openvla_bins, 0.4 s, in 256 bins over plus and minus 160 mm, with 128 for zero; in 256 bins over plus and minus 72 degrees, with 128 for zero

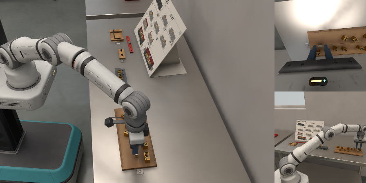R -10 202 1062, -3 72 70, -15 -69 71, 26. Base. Camera 955, 3 -72 -70

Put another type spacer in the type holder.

128 135 133 128 127 127 61 128 128 128
